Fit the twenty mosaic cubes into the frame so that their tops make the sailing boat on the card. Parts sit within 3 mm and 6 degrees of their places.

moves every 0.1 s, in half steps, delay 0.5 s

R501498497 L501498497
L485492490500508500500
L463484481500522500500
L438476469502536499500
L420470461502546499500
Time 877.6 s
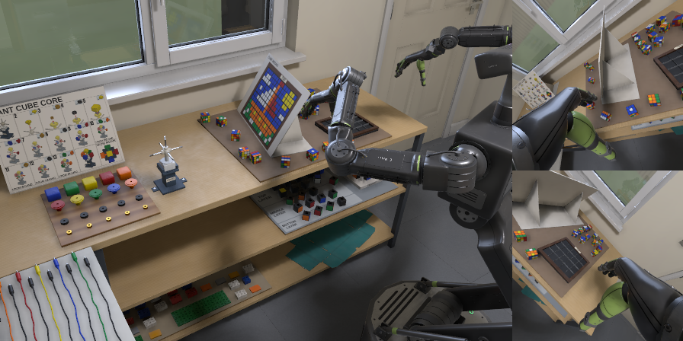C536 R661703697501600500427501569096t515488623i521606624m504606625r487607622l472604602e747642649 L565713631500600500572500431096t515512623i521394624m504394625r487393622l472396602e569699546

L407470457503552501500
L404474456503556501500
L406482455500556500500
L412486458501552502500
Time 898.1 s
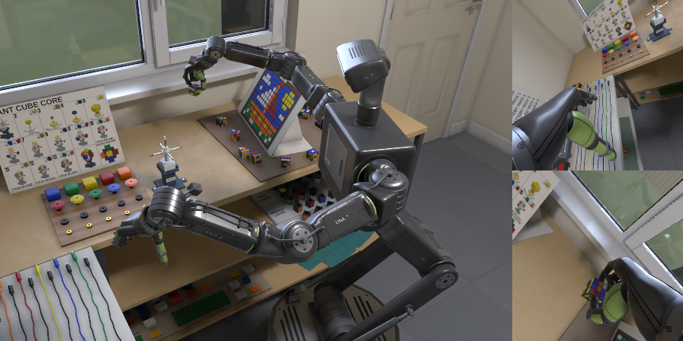C536 R445710678500600501421500562019t517523607i517568608m506545563r490542556l478541551e539681672 L440704453500600500580500440096t515512623i521394624m504394625r487393622l472396602e525687442

R543474371497456499500e487482493
R542478369497454499500e481478490
R543476371499454498500
R543476373499456498500
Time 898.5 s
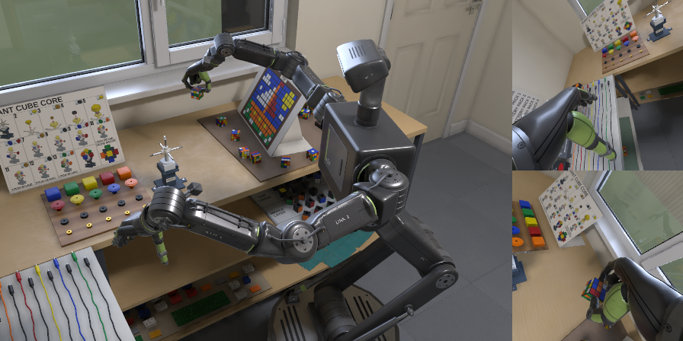C536 R451701651499600501406499534019t517523607i517568608m506545563r490543556l478542551e540681672 L440704453500600500580500440096t515512623i521394624m504394625r487393622l472396602e525687442

R544474370499456498500
R544474370499454498500
R543474373499454498500e455454463
R544472375496454497500e457450457
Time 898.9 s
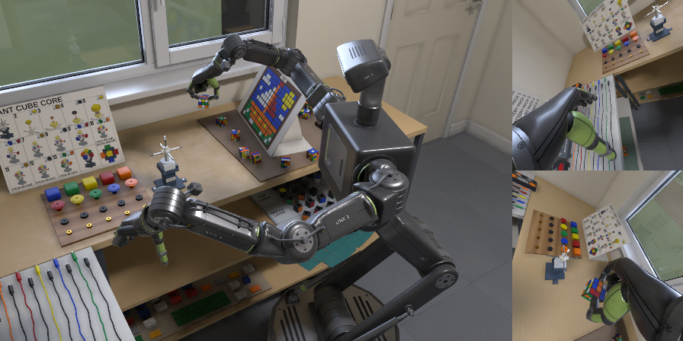C536 R460696624499600501400499501019t517523607i517568608m506545563r490543556l478542551e538677671 L440704453500600500580500440096t515512623i521394624m504394625r487393622l472396602e525687442

R545470376496454497500e453452450
R545472379499456498500e449454443
R538476396499462498500e457460444
R530482421497472499500
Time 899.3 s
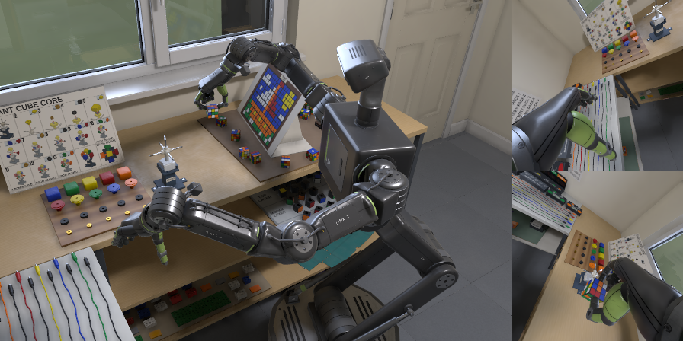C536 R469690597499600501405499468019t517523607i517568608m506545563r490543556l478542551e530669665 L440704453500600500580500440096t515512623i521394624m504394625r487393622l472396602e525687442

R519488451497482499500
R509494479
hold
hold
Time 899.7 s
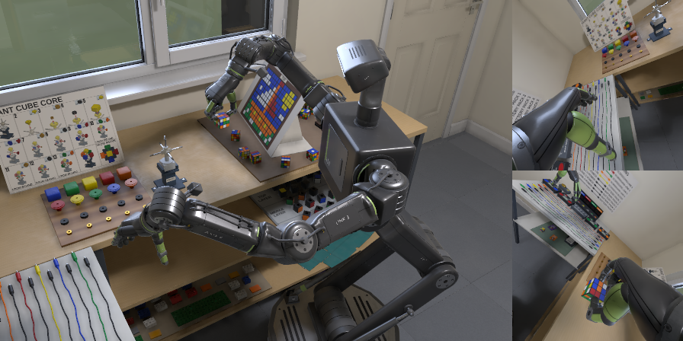C536 R478684570499600501421500439019t517523607i517568608m506545563r490543556l478542551e520658655 L440704453500600500580500440096t515512623i521394624m504394625r487393622l472396602e525687442

hold
hold
hold
R501500502
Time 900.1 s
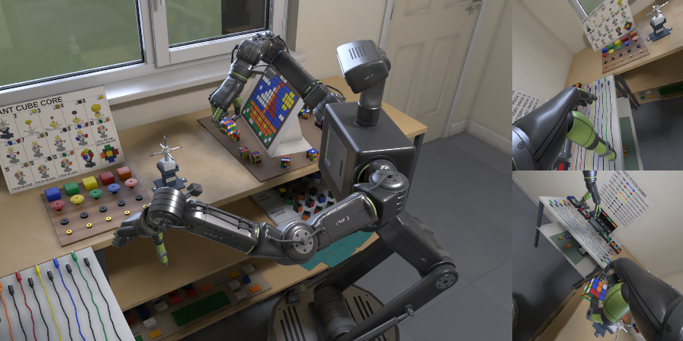C536 R483681558500600501431500428019t517523607i517568608m506545563r490543556l478542551e515654648 L440704452500600500580500440096t515512623i521394624m504394625r487393622l472396602e525687442

hold
Rt499510496
hold
R503498501
hold
B496497497
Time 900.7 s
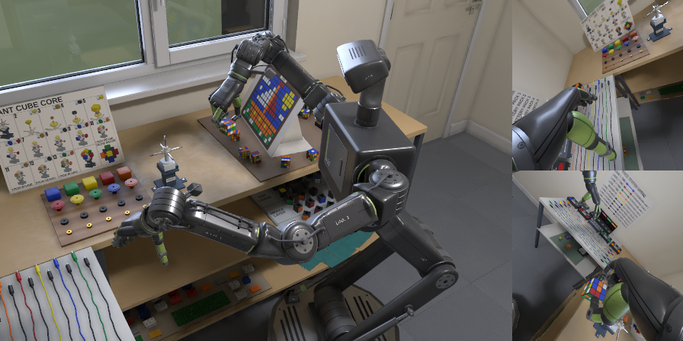C536 R482682558500600500431500428019t517523607i517568608m506545563r490543556l478542551e515654648 L440704453500600500580500440096t515512623i521394624m504394625r487393622l472396602e525687442

B489491491
B482484485
B475478479
B468473474
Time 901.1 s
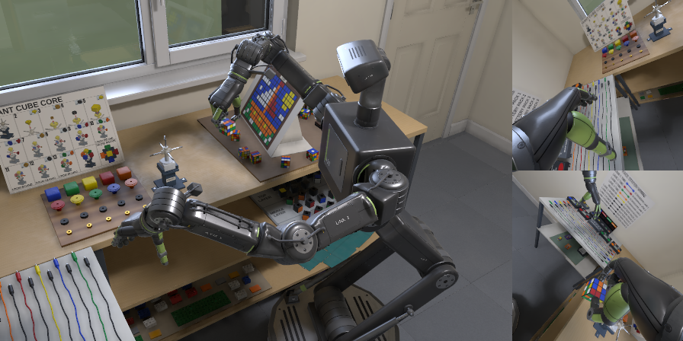C536 R482682559500600500431500428019t516523607i517569608m506545563r490543556l478542551e515655648 L440704453500600500580500440096t515512623i521394624m504394625r487393622l472396602e525687442

B462469469
B457465465
B454462462
B450460460
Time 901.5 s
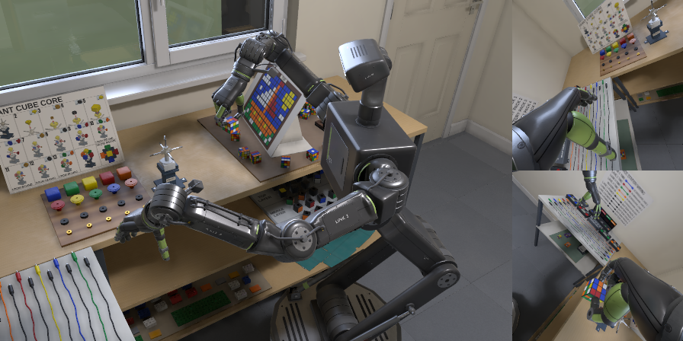C536 R486682564500600500429500430019t516523607i517569608m506545563r490543556l478542551e521655655 L440705460500600501579501438096t515512623i521394624m504394625r487393622l472396602e526687448

B448458458
B448458458
B448458458
B450459459
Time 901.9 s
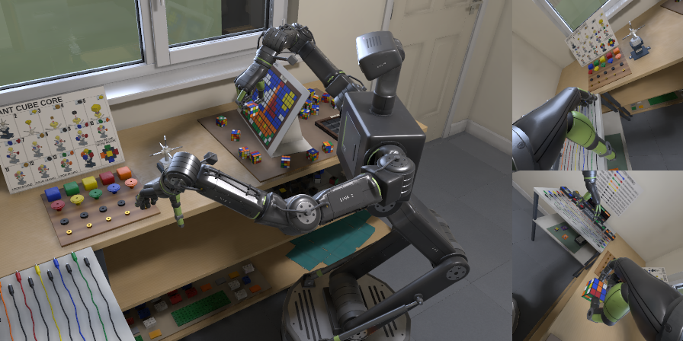C536 R502682591500600500423500437019t516523607i517569608m506545563r490543556l478542551e546654676 L447704491500600500572500431096t515512623i521394624m504394625r487393622l472396602e531687470

B453462461
B457465465
B462468469
B467472473
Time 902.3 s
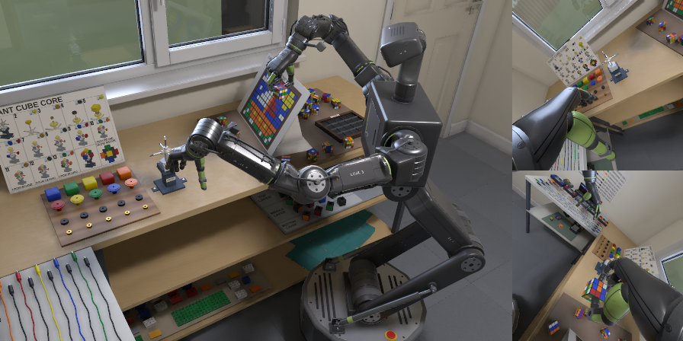C536 R528682624500600500415500447019t516523607i517569608m506545563r490543556l478542551e582654702 L461704531500600500563500422096t515512623i521394624m504394625r487393622l472396602e540687500

B473478478
B480484484
B488490490
hold
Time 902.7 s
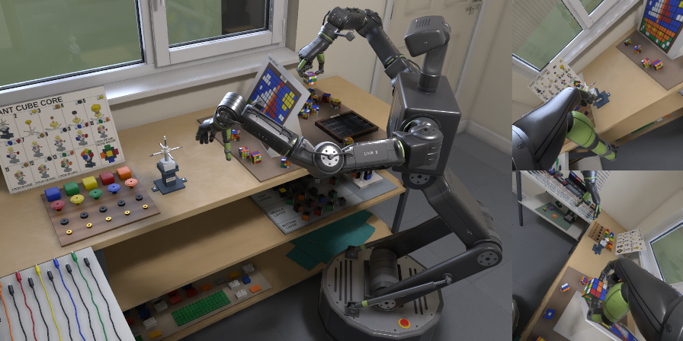C536 R556682651500600500410500457019t516523607i517569608m506545563r490543556l478542551e618655722 L478704567500600500553500415096t515512623i521394624m504394625r487393622l472396602e553687527

hold
hold
hold
hold
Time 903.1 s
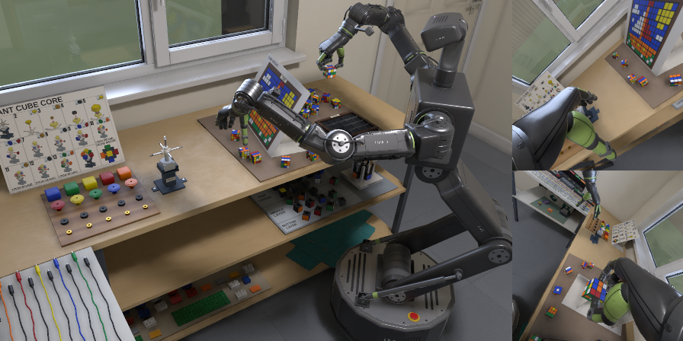C536 R574682665500600500407499464019t516523607i517569608m506545563r490543556l478542551e640654732 L490704587500600500547500412096t515512623i521394624m504394625r487393622l472396602e562687541

hold
hold
hold
hold
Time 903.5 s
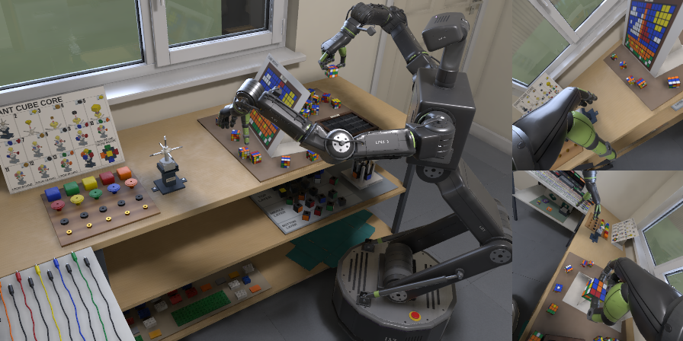C536 R574682665500600500407500464019t516523607i517569608m506545563r490543556l478542551e642654733 L490705588500600501547500412096t515512623i521394624m504394625r487393622l472396602e563687543

hold
R513518520500482500500
R524540546500462500500
R531558567500446500500
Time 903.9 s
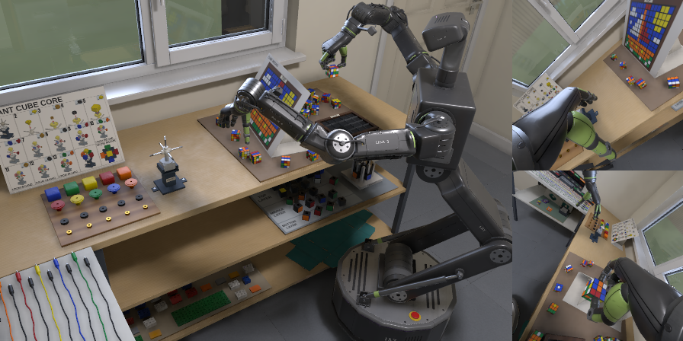C536 R575682666500600500407500464019t516523607i517569608m506545563r490543556l478542551e643655733 L491704588500600500547500412096t515512623i521394624m504394625r487393622l472396602e563687542

R535570579500436500500
R538578584500432500500
R538582584502430499500t501509497
R537584582503428501500
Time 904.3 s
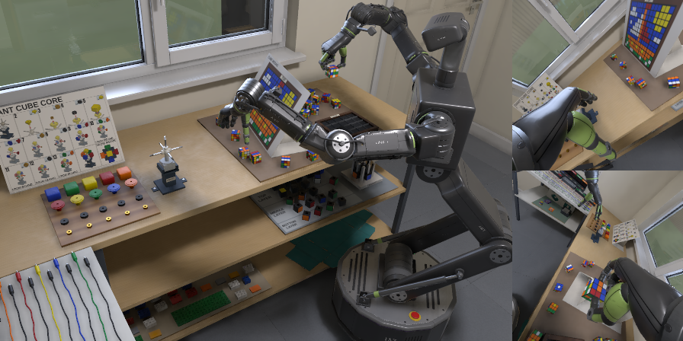C536 R575683667500600500409500459019t516523607i517569608m506545563r490543556l478542551e644657734 L490704588500600501547500412096t515512623i521394624m504394625r487393622l472396602e563687542

R536586581501428502500e523530506
R536588581502430499500e508522502
R538592580502430499500e498518501
R537594578503430501500
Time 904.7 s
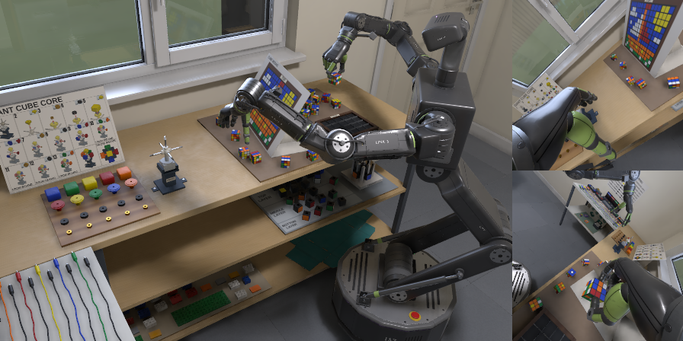C536 R583699684500600499436500423019t516523607i517569608m506545563r490543556l478542551e656674742 L491704588500600500547500412096t515512623i521394624m504394625r487393622l472396602e563687542

R534592577503432501500
R532592573502434499500
R530584565502442499500
R522566545503460501500
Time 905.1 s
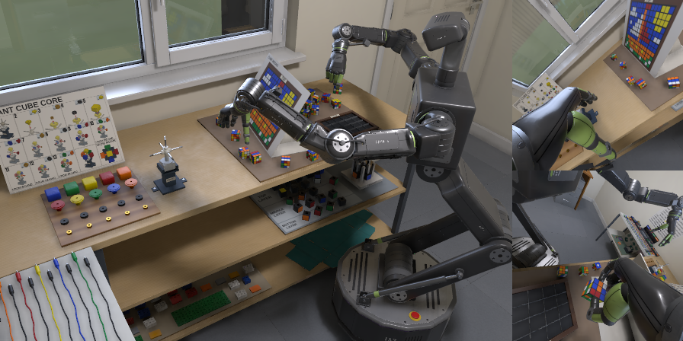C536 R590718702500600500484500401019t517523607i517568608m506545563r490543556l478542551e662682744 L491704588500600500547500412096t515512623i521394624m504394625r487393622l472396602e563687542

R510546524503476501500
R504522507
hold
R501496497503500501500
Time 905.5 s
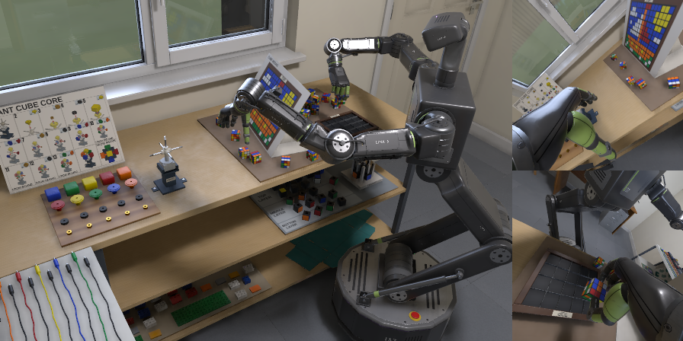C536 R598739720500600499535499406019t517523607i517568608m506545563r490543556l478542551e659686744 L491704588500600500547500412096t515512623i521394624m504394625r487393622l472396602e563687542

hold
R498498496
R494500489502500499500
R493504483503502496500
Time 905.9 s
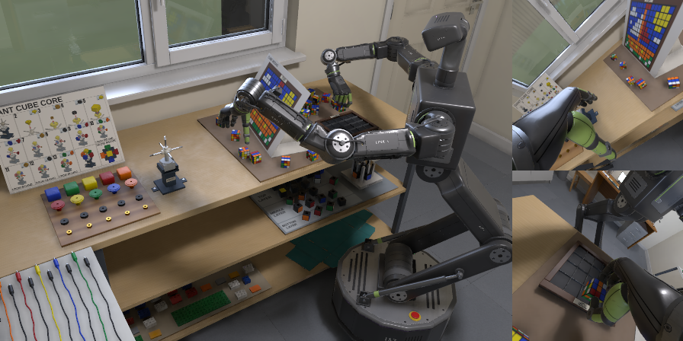C536 R601751726500600499553499415019t517523607i517568608m506545563r490543556l478542551e657689744 L491704589500600500547500412096t515512623i521394624m504394625r487393622l472396602e563687542

R495514487503502496500
R499522494
R504530498
R504534498
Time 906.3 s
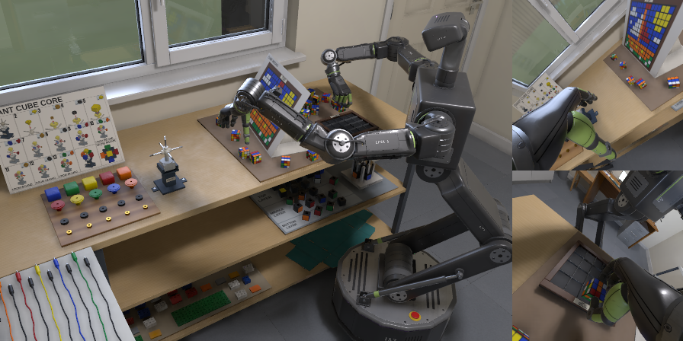C536 R601751726500600500553500415019t517523607i517568608m506545563r490543556l478542551e657689744 L491704588500600500547500412096t515512623i521394624m504394625r487393622l472396602e563687542

R502528499e490502498
R502520499
R501510497
R502508499
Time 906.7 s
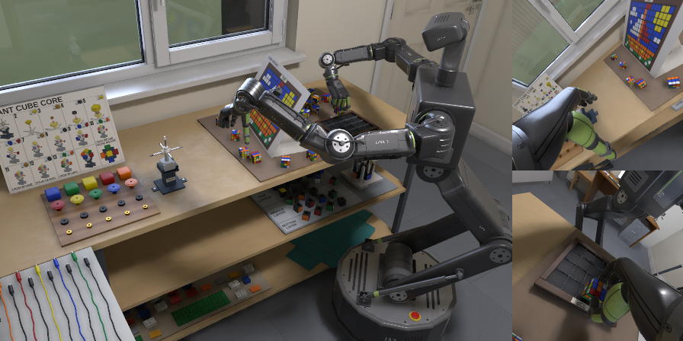C536 R600754724502600501553500415019t517523607i517568608m506545563r490543556l478542551e654690743 L491704588500600500547500412096t515512623i521394624m504394625r487393622l472396602e563687542

hold
hold
hold
hold
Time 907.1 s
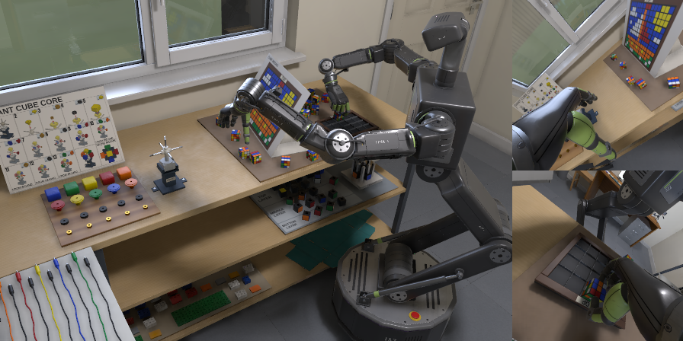C536 R600760724502600501553500415019t517523607i517568608m506545563r490543556l478542551e653691743 L491704588500600500547500412096t515512623i521394624m504394625r487393622l472396602e563687542

Rt500507498i501491497
Rt500502499i500497499
Rt500499500i500501500
R499498498t500496500i500503500
Rt499494501i500505500
Rt498492500i499509499m500499505r500498504l501498504
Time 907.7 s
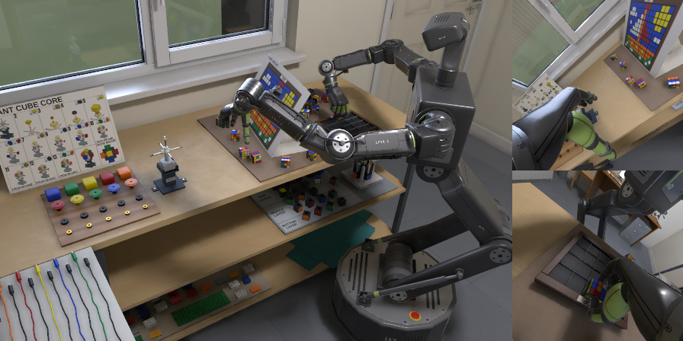C536 R600762724502600501553500415019t517523607i517568608m506545563r490543556l478542551e653691743 L491704588500600500547500412096t515512623i521394624m504394625r487393622l472396602e563687542

Rt499497499i499506499m500498507l500499503
Rm500499507r500498507l501498505
Rm500500506r500500504l500499503
Rr500500504
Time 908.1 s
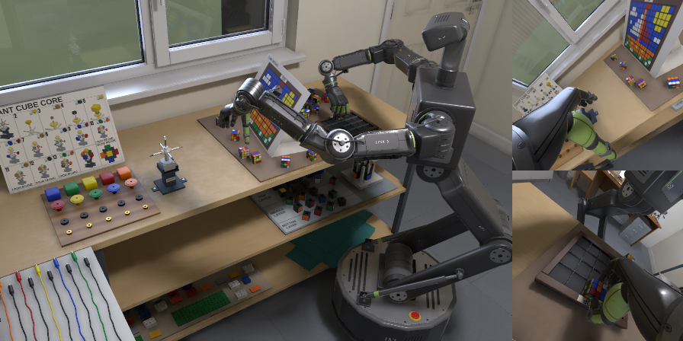C536 R600762724502600501553500415023t517520607i517571608m506545563r490543556l478542551e653691743 L491704588500600500547500412096t515512623i521394624m504394625r487393622l472396602e563687542

R502492499l500500502
R502472499500502500500m500500501r500500502
R495452503500506500500r500500502l501500502
R477454517499518503500
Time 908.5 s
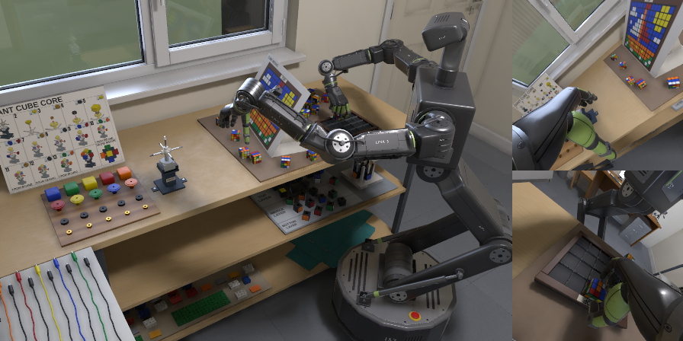C536 R600762724502600501553500415029t516516607i516578607m506543571r490541562l478540555e653691743 L491704588500600500547500412096t515512623i521394624m504394625r487393622l472396602e563687542

R457466534497534504500r500499501l501500502
R439478551497552511500l500500501
R426484562496562518500
R421486565496566522500e490498498
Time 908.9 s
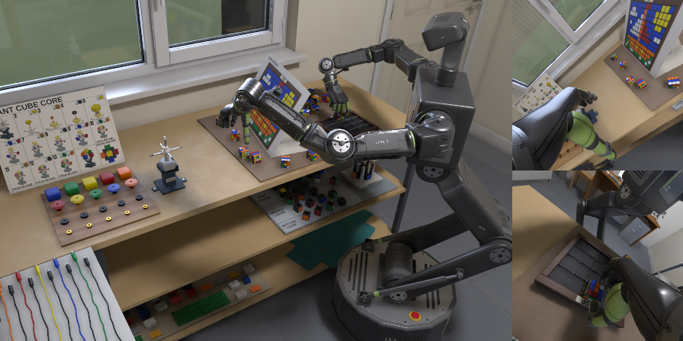C536 R600758724502600501551500414029t516517607i516578607m506543574r490541565l478539558e653691743 L491704588500600500547500412096t515512623i521394624m504394625r487393622l472396602e563687542

R418488564500568525500
R420492563504568525500
R420496563508568523500
R417502562509568522500
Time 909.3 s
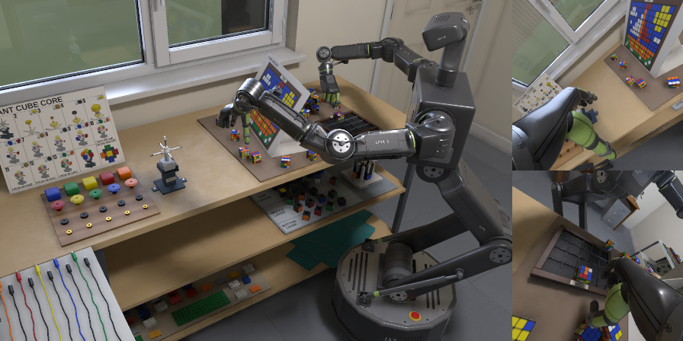C536 R588751733496600499523500403029t516517607i516578607m506543574r490540566l479539560e652690743 L491704588500600500547500412096t515512623i521394624m504394625r487393622l472396602e563687542

R415504561511568521500
R415508561510568515500e461498491
R414510559506568508500
R427514550505556504500
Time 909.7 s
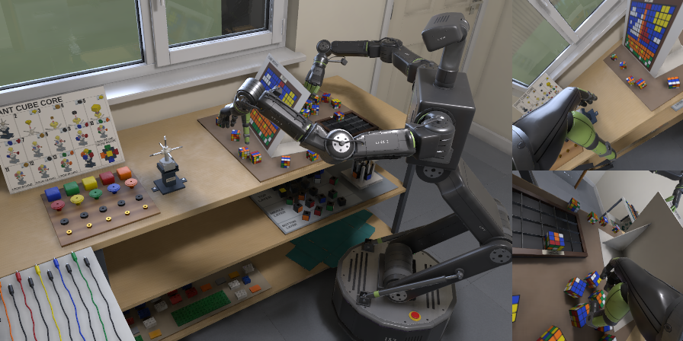C536 R570750748480598506472500404029t516517607i516578607m506543574r490540566l479539559e650690742 L491704588500600500547500412096t515512623i521394624m504394625r487393622l472396602e563687542

R445522538503542501500
R468526521503526501500
R488528507503512501500
R498518501
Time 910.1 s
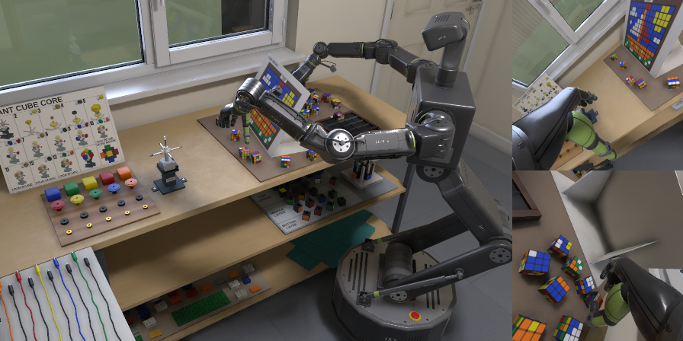C536 R551752763477595523428500430029t516517607i516578607m506543574r490540566l479539559e645691741 L491704589500600500547500412096t515512623i521394624m504394625r487393622l472396602e563687542

hold
hold
hold
hold
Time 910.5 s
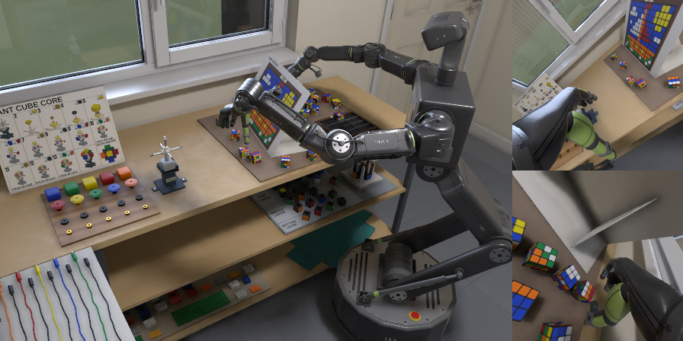C536 R540757771484594529412500453029t516517607i516578607m506543574r490540566l479539559e633694736 L490704588500600500547500412096t515512623i521394624m504394625r487393622l472396602e563687542

hold
R503496496
hold
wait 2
R502508499
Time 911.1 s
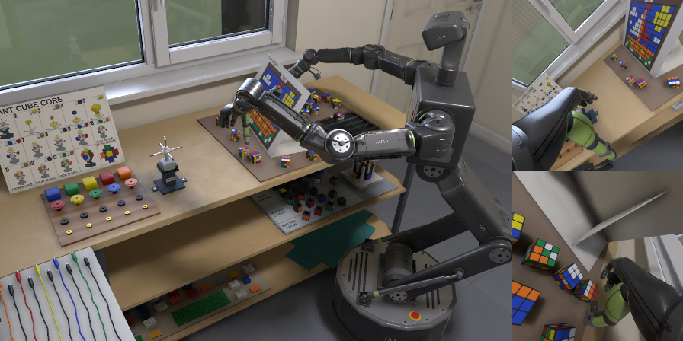C536 R540759771484594530412500453029t516517607i516578607m506543574r490540566l479539559e632695735 L491704588500600500547500412096t515512623i521394624m504394625r487393622l472396602e563687542

R503522501
R503522501
R502514499
hold
R501498497
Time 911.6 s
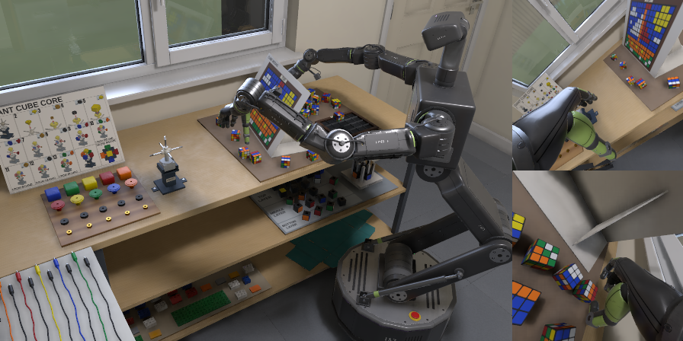C536 R540759771484594530412500453029t516517607i516578607m506543574r490540566l479539559e632695735 L491704588500600500547500412096t515512623i521394624m504394625r487393622l472396602e563687542

hold
hold
R504498498
R504500498
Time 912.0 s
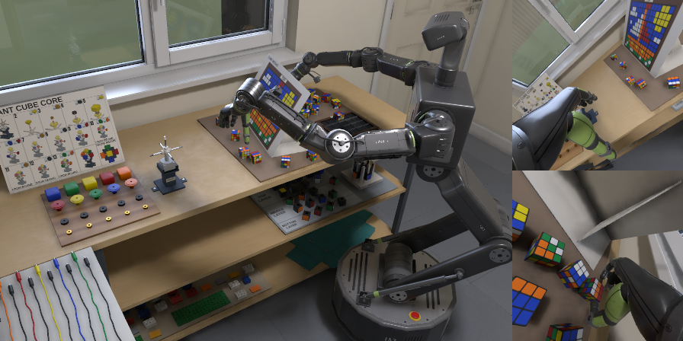C536 R540763771484594530412500453029t516517607i516578607m506543574r490540566l479539559e630698734 L491704588500600500547500412096t515512623i521394624m504394625r487393622l472396602e563687542

hold
hold
hold
Rt502512500i502488501
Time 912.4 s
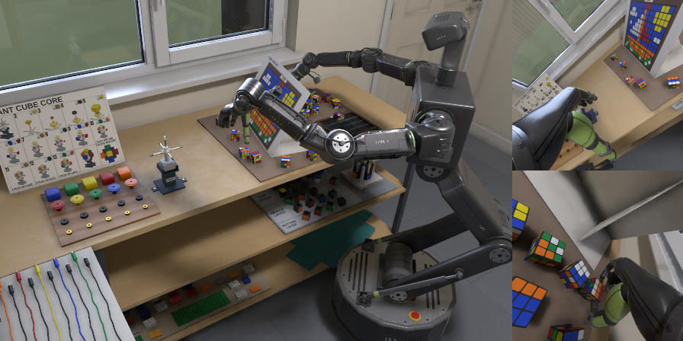C536 R540764771484594530412500453029t516517607i516578607m506543574r490540566l479539559e630698734 L491704588500600500547500412096t515512623i521394624m504394625r487393622l472396602e563687542

hold
Ri501490500
Rt500499499i500498498
Rt499500498i500495497m500500498r500500498l500500498
Rt500505497i502491495m500500497r500500497l501500497
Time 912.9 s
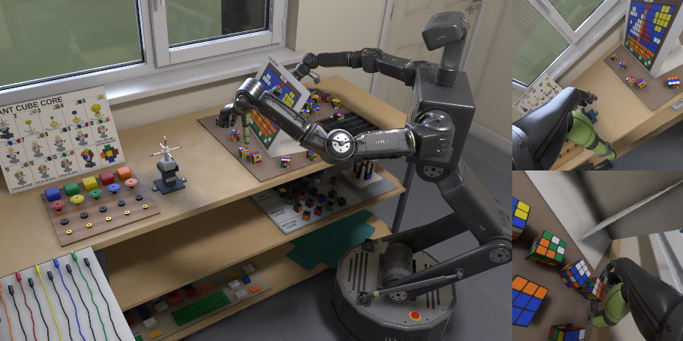C536 R540764772484594530412500453029t516517607i516577607m506543574r490540566l479539559e630698734 L491704588500600500547500412096t515512623i521394624m504394625r487393622l472396602e563687542

R503478496t500508497m500500497r500500497
R503446496t501510497i502489496m500500497r500500497l501501497
R506424494502504499500m500500497r500500497
R512420489502508499500m500500497r500500497l500500498e528446519
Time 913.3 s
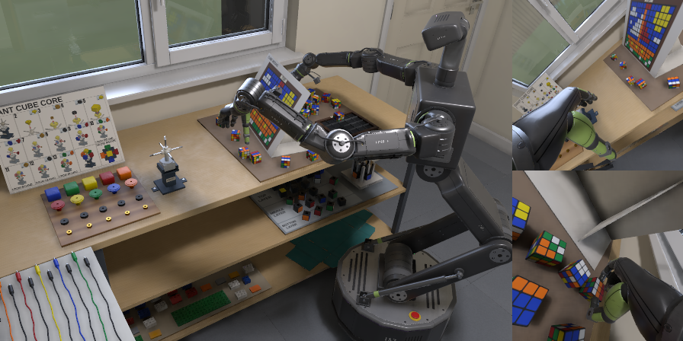C536 R540764772484594530412500453019t517523607i517569608m506543574r490540566l479539559e630698734 L491704588500600500547500412096t515512623i521394624m504394625r487393622l472396602e563687542

R525436478500516500500m500500497r500500497l500500498
R542462464500528500500
R553480454500534500500m500500497r500501497l500501498
R557486449498536501500
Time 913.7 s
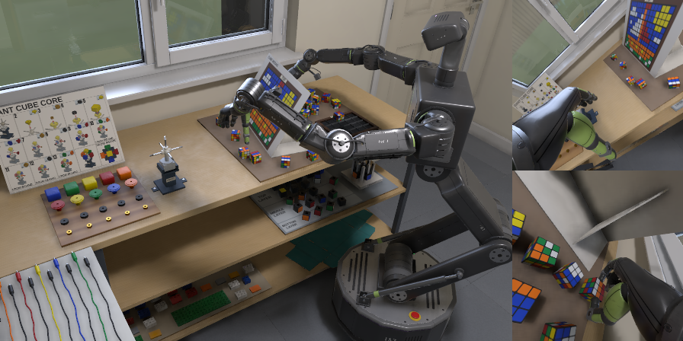C536 R540757771484594531411500454018t517523607i518568608m506543570r490540562l479540555e632696735 L491704589500600500547500412096t515512623i521394624m504394625r487393622l472396602e563687542

R558488447498538501500e563492512
R560490446500540500500m500501498r499501499l500501499e555508509
R561490445500544500500
R574490434500554500500
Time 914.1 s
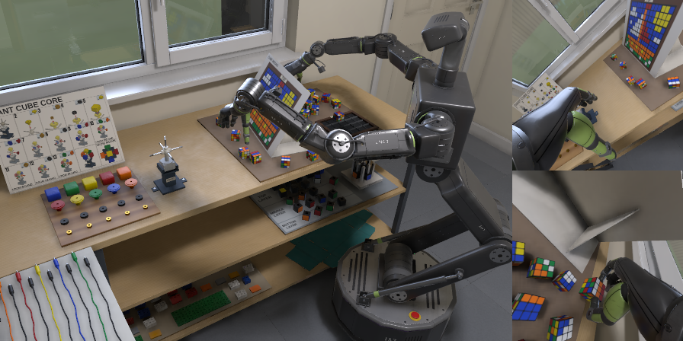C536 R547746766490594534405501468018t517523607i518569608m506543566r490540559l479540553e643684740 L491704588500600500547500412096t515512623i521394624m504394625r487393622l472396602e563687542

R589492424500562500500m500501500r500502499
R596496420498566501500
R596502420498566501500
R595508418499566498500
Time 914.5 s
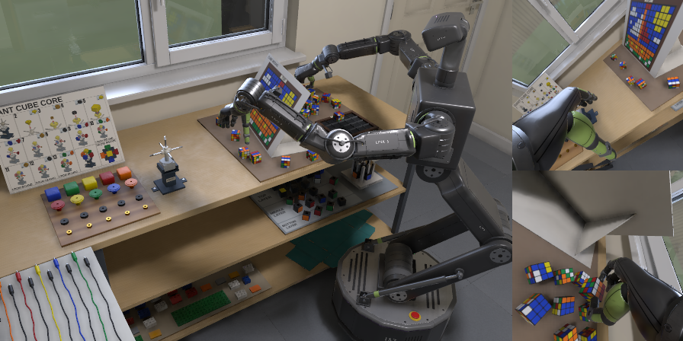C536 R561744755499594535400500497018t517523607i518569608m506544563r490541557l478541551e658682744 L491704588500600500547500412096t515512623i521394624m504394625r487393622l472396602e563687542

R596514420500566496500e456492498
R588516426500560496500e445492495
R575518437500552496500e445496495
R553520458500534496500
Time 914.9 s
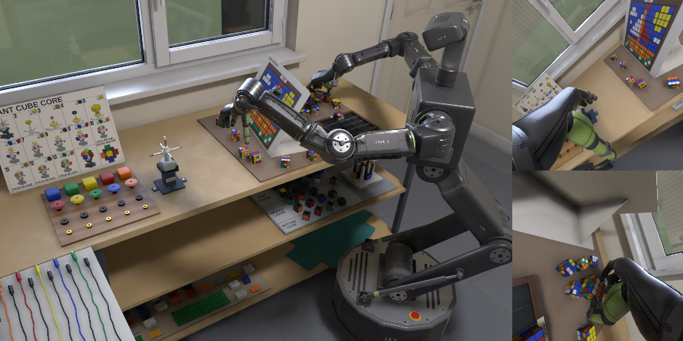C536 R581744738513594531409499542019t517523607i518569608m506545563r490543556l478542551e666684744 L491704588500600500547500412096t515512623i521394624m504394625r487393622l472396602e563687542

R527520479498518496500
R513514491
R504504495501502497500
hold
